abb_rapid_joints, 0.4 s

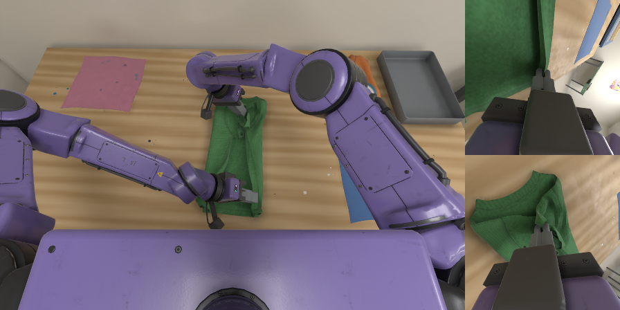R joints 97 -16 41 51 -36 -98 108, 541 -26 38, 0 -48 -88, -34 -82 45, 4. L joints 83 35 54 133 -148 -27 134, 252 -54 38, 0 -74 -68, -7 -67 74, 4. Torso joints 739. Base. Head 0 66. Camera 110 1 651, 41 0 -91, 0 -100 0
T_ROB_R: MoveAbsJ [96.5,-16.5,41.1,51.4,-35.6,-97.9,108.4], vmax, fine, tool0;
T_ROB_R: g_MoveTo 4.2;
T_ROB_L: MoveAbsJ [83.0,35.4,54.4,133.3,-148.2,-27.5,133.7], vmax, fine, tool0;
T_ROB_L: g_MoveTo 3.9;
Set_torso [738.9];
Set_base [0.0,0.0,0.0];
Set_head [0.1,66.1];

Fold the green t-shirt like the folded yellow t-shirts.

T_ROB_R: MoveAbsJ [95.9,-17.0,40.7,50.4,-35.7,-98.0,108.8], vmax, fine, tool0;
T_ROB_R: g_MoveTo 3.6;
T_ROB_L: MoveAbsJ [82.4,35.9,54.4,133.2,-149.0,-26.8,133.3], vmax, fine, tool0;
Set_head [0.1,65.9];
